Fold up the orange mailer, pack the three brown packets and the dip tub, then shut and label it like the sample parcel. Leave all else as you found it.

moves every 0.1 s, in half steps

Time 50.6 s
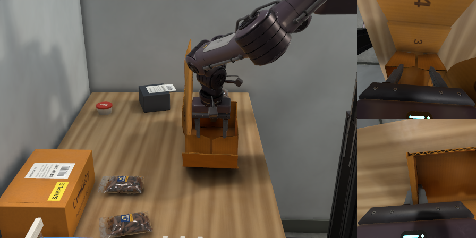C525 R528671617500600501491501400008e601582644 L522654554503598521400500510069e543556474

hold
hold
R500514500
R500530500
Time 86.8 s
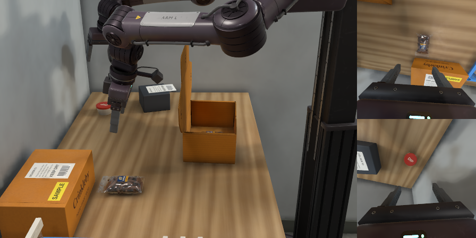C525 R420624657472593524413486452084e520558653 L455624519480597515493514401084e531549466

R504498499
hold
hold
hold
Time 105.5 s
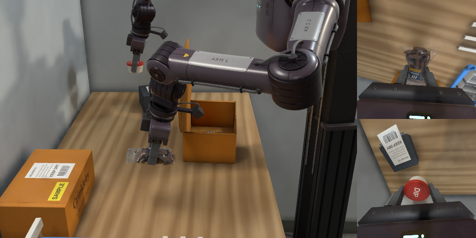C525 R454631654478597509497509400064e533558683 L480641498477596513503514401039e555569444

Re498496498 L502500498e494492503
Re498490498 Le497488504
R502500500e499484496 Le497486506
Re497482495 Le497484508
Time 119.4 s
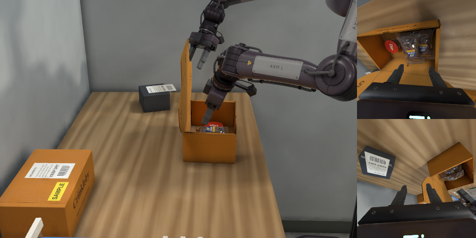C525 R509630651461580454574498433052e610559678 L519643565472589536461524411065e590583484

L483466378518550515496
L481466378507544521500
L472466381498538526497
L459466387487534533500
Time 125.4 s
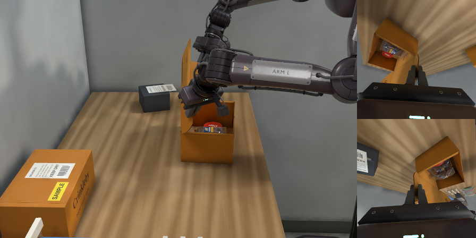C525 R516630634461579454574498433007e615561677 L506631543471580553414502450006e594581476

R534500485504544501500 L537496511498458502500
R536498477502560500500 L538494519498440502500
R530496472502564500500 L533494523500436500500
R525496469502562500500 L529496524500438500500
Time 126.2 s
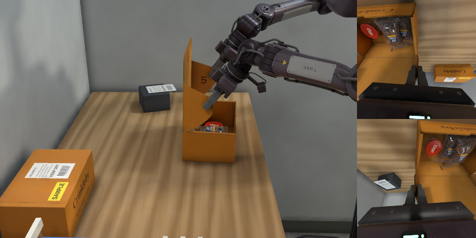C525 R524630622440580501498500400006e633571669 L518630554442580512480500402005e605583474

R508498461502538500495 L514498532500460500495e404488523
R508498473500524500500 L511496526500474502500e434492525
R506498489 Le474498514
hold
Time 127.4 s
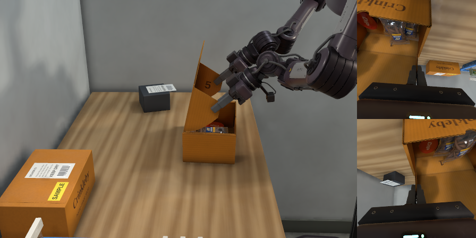C525 R530634617424564511484499401002e626569672 L523634558423564504495502400002e583577477

R527532498503502537500 L527532498503500537500
R522534499503500537500 L523534495501502536500
R520534503505496535500 L519534493501504536500e548530529
R516534504505496533500 L515534492501504535500e561532529
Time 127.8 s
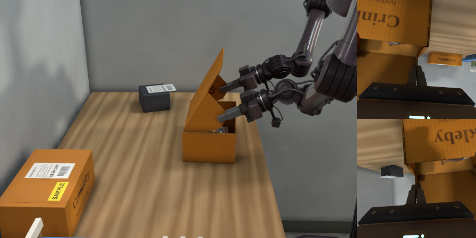C525 R534642617409539511488499401002e629575665 L528642557408539508492502400002e589583484

R514534502504500531500 L513532494501502533500e557530538
R510524499503502523500 L510524497501498522500e539522536
R506512499 L506510499501498508500e518510519
hold
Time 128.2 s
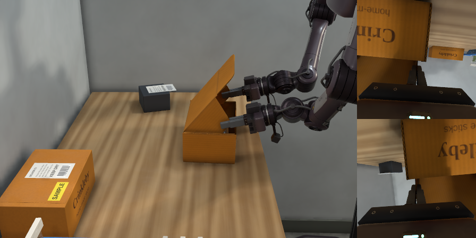C525 R535646617404526511488499401002e630580657 L529646557404525509491501400002e598587491

hold
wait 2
L502500498500500498518
hold
hold
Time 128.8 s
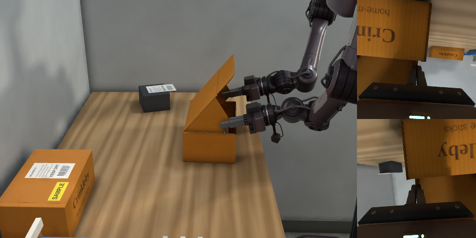C525 R535646617404526511488499401002e630580657 L529646557404525509491501400002e598587490

hold
hold
hold
L527492498e521502495
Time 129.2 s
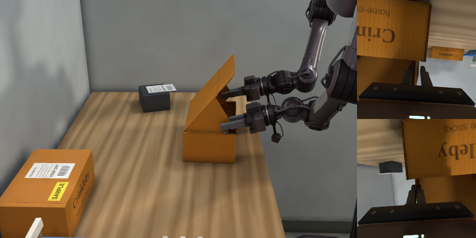C525 R535646617404525511488499401002e630580657 L529646556404526509491501400020e598587490

L570482494e557506484
L579464485498512498540e551492442
L554444473495534495540e511458380
L527432465491552493540e481422346
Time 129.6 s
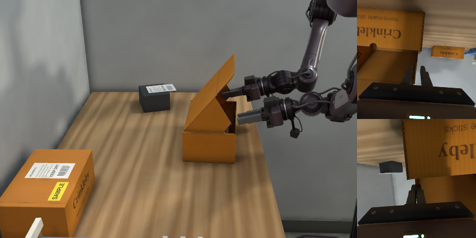C525 R536646617404525512488500401002e630580657 L543638553406529519480499402020e605584476

L498418471489562492540
L474404482485566492540
L457400490481562491540
L450404495479558491540
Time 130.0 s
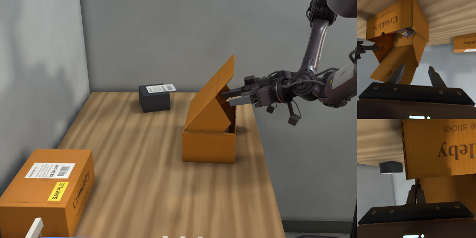C525 R536646617404525512487499401002e630580657 L538619549426539555438492422072e594555446

L453416505477554491528
L455430516473550490500
L454442524471546488500
L456460540468546485500
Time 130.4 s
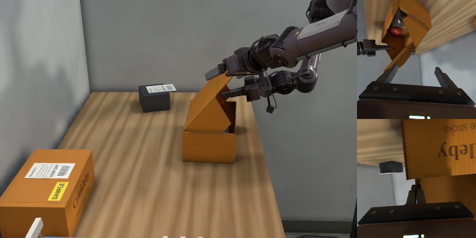C525 R535646617404525512487499401002e630580657 L528603552454555569413485453100e588536439

L458474555464546483500e391502555
L460482569462544481500e367502586
L470492587463540479500e355498623
L484502599463536479500e364484644
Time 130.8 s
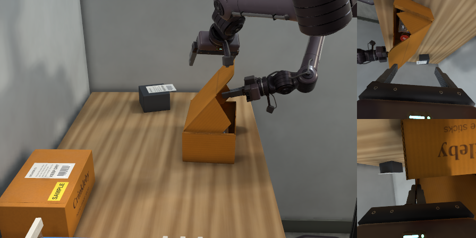C525 R535646617404525512487499401002e630580657 L519599568486577562401491488100e561536458

L498512601470534484500e394480647
L504514587481530489500e432486624
L508508546493516495500e468494568
L505500511
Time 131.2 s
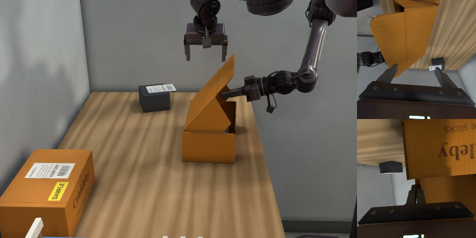C525 R536646617404525512488499401002e630580657 L519602586505587550400500510100e546533483

L503498494500500500500
hold
hold
hold
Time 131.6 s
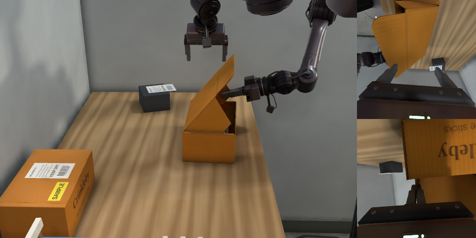C525 R535646617404525512487499401002e630580657 L519602585505587550400500510100e546533483

hold
L502500500
hold
L502498500
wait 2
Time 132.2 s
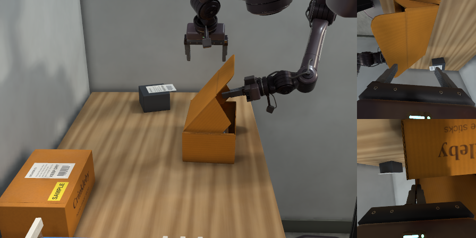C525 R535646617404525512488499401002e630580657 L519602585505587550400500510100e546533483

L521532497500502500500
L537562495
L541560496
L533544495502500500500
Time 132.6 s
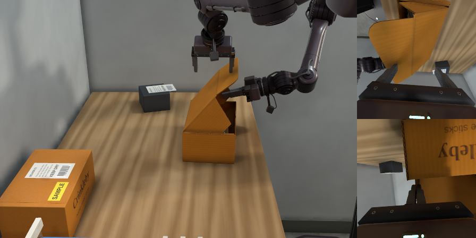C525 R536646617404525512488500401002e630580657 L525612585505586550401500511100e547538482

L531548496
L527556496500502502496
L521556497499502504500
L517554496499500508483
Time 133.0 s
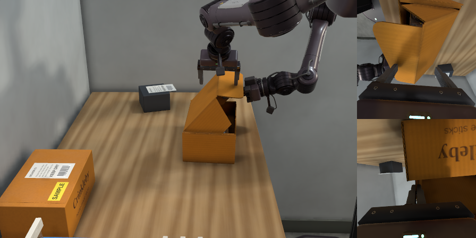C525 R536646617404525512488499401002e630581657 L529623584504586551401498511099e550544481

L508548497500500512500
R500496500498500498518 L500538498500502512500
L496522497501500510500
hold
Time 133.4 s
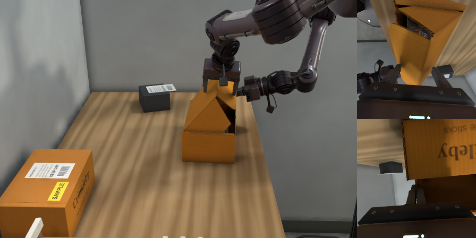C525 R535646617404526512488499401002e630580657 L530629584499586551401492511082e552547480

L498502498
R502500498
hold
R508498499
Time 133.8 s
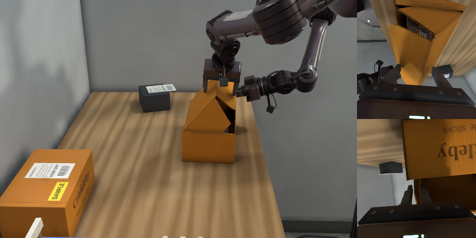C525 R536646617404526512488499401020e630580657 L530630584499586551401492511082e552548480

R535490497
R564482493 L496502497500500502477
R582478489 L492512499499500508500e497498504
R582472491e562486505 L490520499500500512465
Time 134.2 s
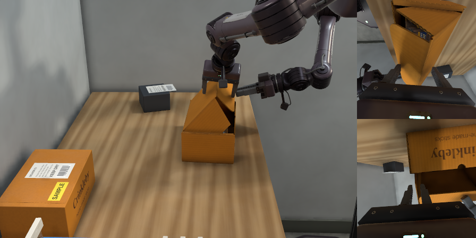C525 R550642615404526511488499401020e636578659 L529631584496586551401489511082e552547480

R551452507e565476515 L494518499500500512500
R518436519e538468532 L500512498501500510500
R500456514
L504504499500500502500
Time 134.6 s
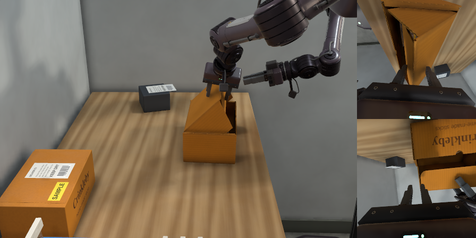C525 R554632618404526511488499401020e645573664 L528633584491585552402483511049e553549480

R500498500 L506502499
R502498498 L506502499500500500497
hold
hold
hold
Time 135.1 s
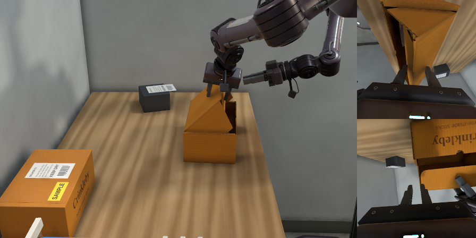C525 R554632618404526512488499401020e645573664 L528633584490585552402482511047e553549479

R504498503498502500534 L508502499500500500500
R513498524487506494500 L514512500501500510500
R523496550475512488500 L518522499503500521500
R523496564474524486500 L520528499502500527500
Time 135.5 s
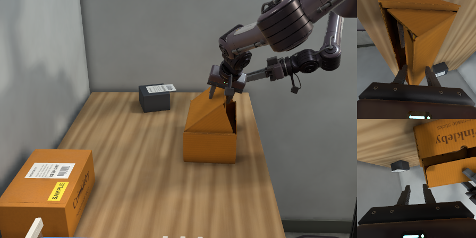C525 R557632625407533515480487403040e647568669 L530636584480583553405471510047e555551478

R515496569478536485500 L520530499502500527500
R502496569482538485500 L518530499502502527500
R492498568484538488500 L514530498502502527500
R481498564483536490500e487498506 L512530498502500527500
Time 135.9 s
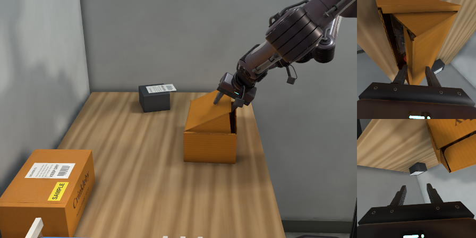C525 R557632641418546535452477415054e648565671 L533643584464575555413451510047e559556476

R472498559483534492500e481500505 L515522494503500523503
R464498554482532496500e481502503 L525482479500500502500
R463500549482528497500 L537440469497500479500e496456457
R462498543482524497500 L525426491493498465500e471448490
